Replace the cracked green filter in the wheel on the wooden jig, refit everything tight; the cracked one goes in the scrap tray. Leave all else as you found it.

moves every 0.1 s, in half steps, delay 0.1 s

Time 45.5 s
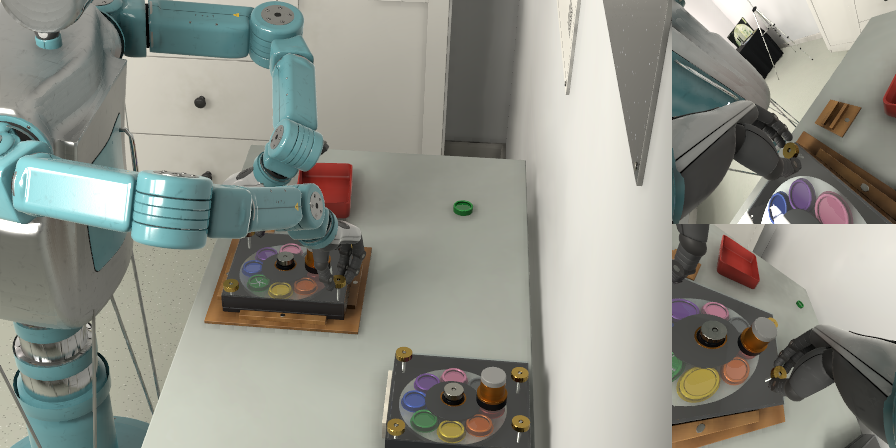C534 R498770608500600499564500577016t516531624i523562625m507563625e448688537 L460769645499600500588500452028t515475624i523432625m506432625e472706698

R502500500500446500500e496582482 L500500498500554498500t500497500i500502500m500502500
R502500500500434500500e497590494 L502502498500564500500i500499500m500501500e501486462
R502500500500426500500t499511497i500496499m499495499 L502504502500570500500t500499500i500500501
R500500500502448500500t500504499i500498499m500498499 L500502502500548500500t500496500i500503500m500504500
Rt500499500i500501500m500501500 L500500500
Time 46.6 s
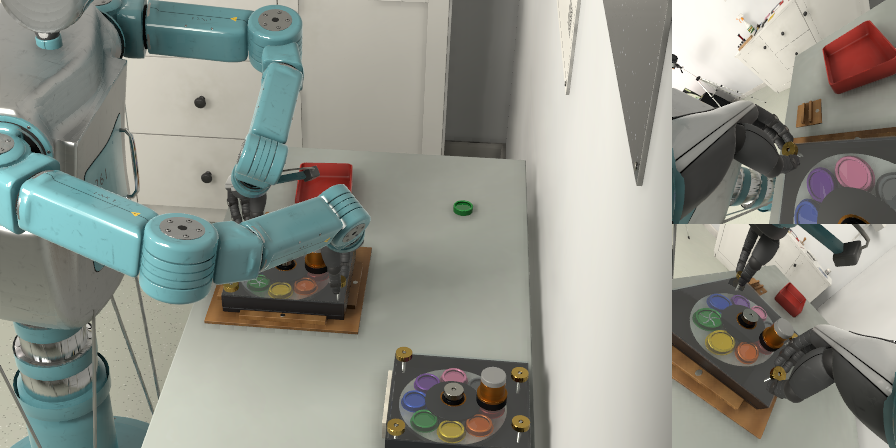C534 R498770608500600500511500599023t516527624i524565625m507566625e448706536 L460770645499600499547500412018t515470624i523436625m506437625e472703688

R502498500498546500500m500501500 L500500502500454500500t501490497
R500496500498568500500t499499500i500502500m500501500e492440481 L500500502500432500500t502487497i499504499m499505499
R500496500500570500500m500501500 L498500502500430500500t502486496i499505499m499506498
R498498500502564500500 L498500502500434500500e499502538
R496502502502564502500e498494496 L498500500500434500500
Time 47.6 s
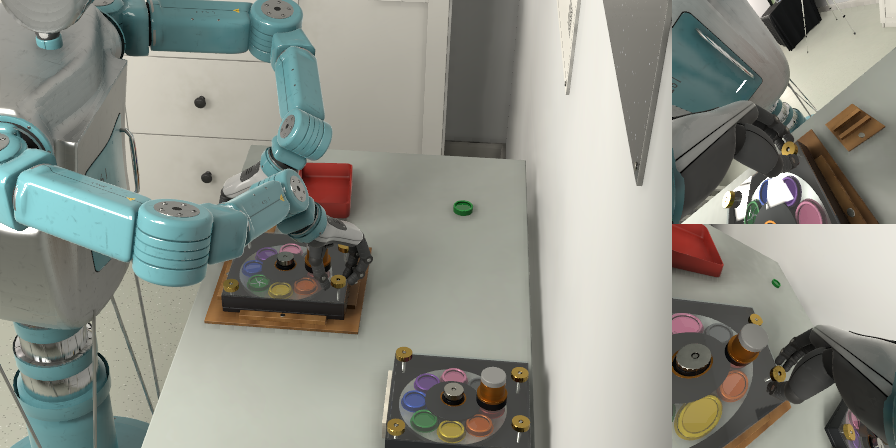C534 R498770608499600500592501539027t515526624i524568625m507568625e447699535 L460770645501600500600499499016t515469624i524437625m506438624e471706708

R500500502500616500500 L498500500500386500500
R500500502500616500500e536516594 L498500500498384500500e461486594
R498502500498610500500e530510595 L500500500498390500500
R500500500498600500500 L500500500498400500500
R498502500498592502500 L500500500498410500500
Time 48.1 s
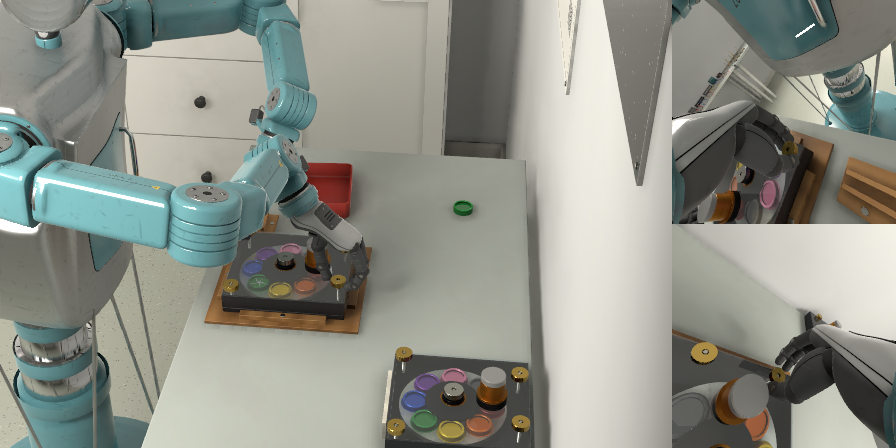C534 R498769609500600500583500445027t515526624i524568625m507568625e455704554 L460770645501600501556499583016t515469624i524437625m506438624e462703730

R500502500500584502500e511512569 L498500498498418500500
R500502500500576500500e508488563 L498500498498422500500e479522529
R500498500498574498500 L500500498500424500500
R500498500498574500500t500502500i500498500m500498500 L500500498500424500500
R500504498500572500500t500504499i500499500m500499500 L500500498500426500500
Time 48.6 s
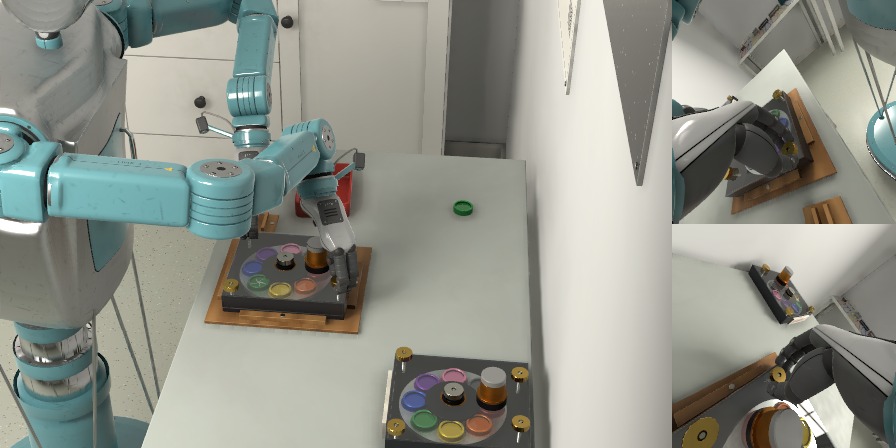C534 R498769609500600500523500403027t515526624i524568625m507568625e458707572 L460770645501600501486499599016t515469624i524437625m506438624e456705739

R500504498500556500500t500501500i500500501 L502500498498440500500t502492498i499503499m500503499
R500502500500528500500t500504500i500497500m500496500 Lt500499500i500501500m500501500
R500500500500494500500t500498500i500496500 L502500498500504500500t500501500i500499500m500499500
R500500500500460500500t500498500i500495500m500496500e502484471 L500500500502538500500t500501500i500498500m500498500
R500500500500438500500t500504499i500499499m500500499e505468457 L500500500502560500500t500501500i500497500m500497500
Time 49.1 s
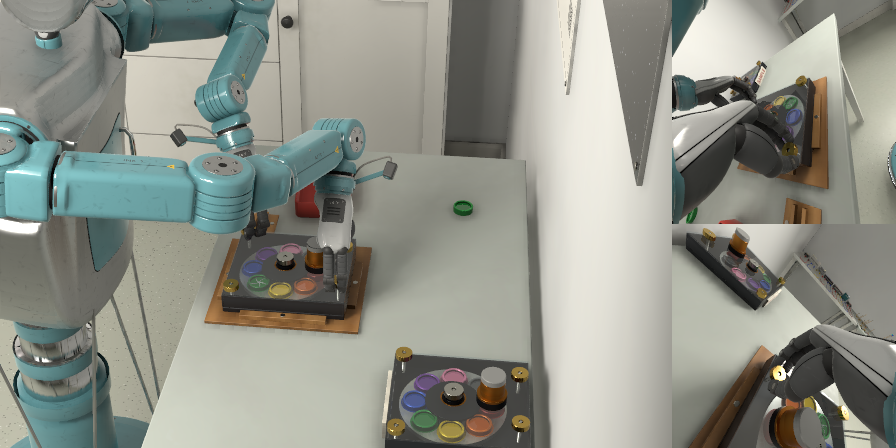C534 R498770609500600500487500401021t515528624i524565625m507564625e457710579 L460770645500600500451500587019t514471624i524437625m506438625e456711739

R500498498500430500500t501512498i499497499m500497499e504458453 L500500500500570500500t500501500i500497500m500497500
R500500498500426500500t501517496i499495498m499495498 L502498500500574500500i500499500
R502500498500422500500t501514496i499494498 L502498500500576500500
R502500498500420500500i499492498m500495498 L502500500500580500500t501502500i500499500m500499500
R502500498500416500500t500513496m500495498 L502500500500586500500
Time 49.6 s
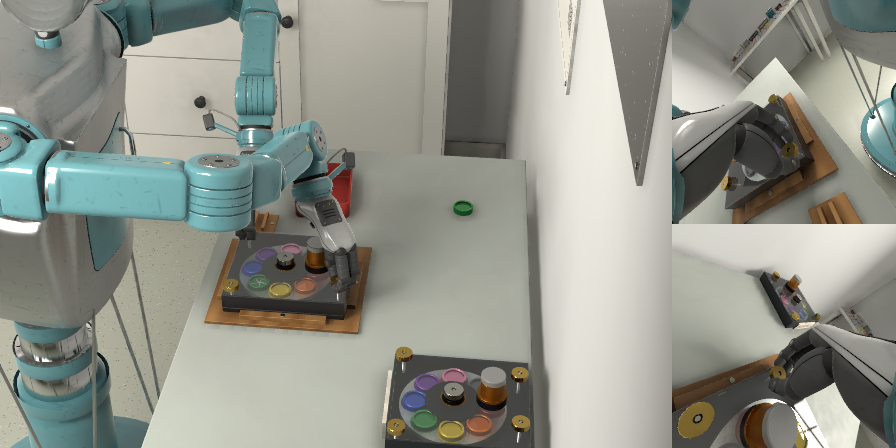C534 R498770609500600499548499412016t516531624i523563625m506562624e458702567 L460769645501600500510500600023t514472624i524434625m506434625e458701737

R502500498500408500500 L500500500500596500500m500499500
R502500498502396502500i499493498 L498500498500606502500t500501500
R502500500502388502500e470474409 L498500498500612502500i500499500m501499500
R502500500500384500500 L498500498500616500500
R502500500500388500500e466478426 L498500500500614500500e530502403
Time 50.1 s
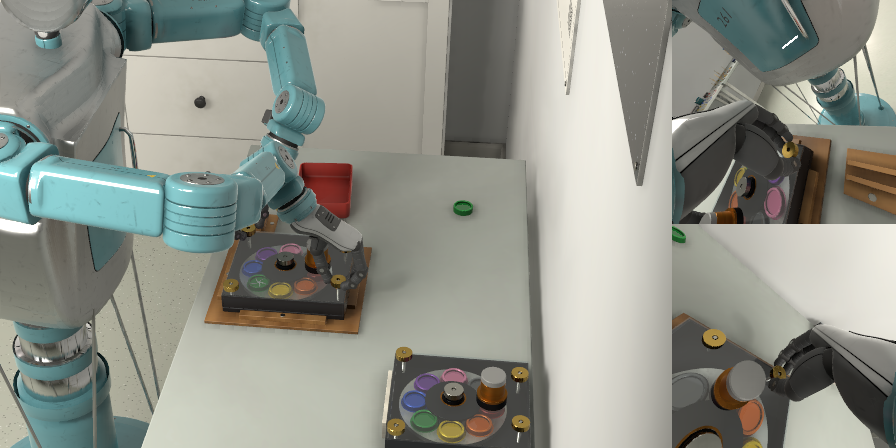C534 R498770608499600500598500480016t516531624i523563625m506561624e453697547 L460769645500600500583500556026t515474624i524433625m506433625e466706723

R500500500502398500500 L500500500500602500500
R500500500502412500500e480474466 L502500500502588498500
R500500500502424500500 L500500500502576498500
R500500500500434500500 L500500502500566500500t500501500e507490445
R502500500500442500500 L500500502500558500500
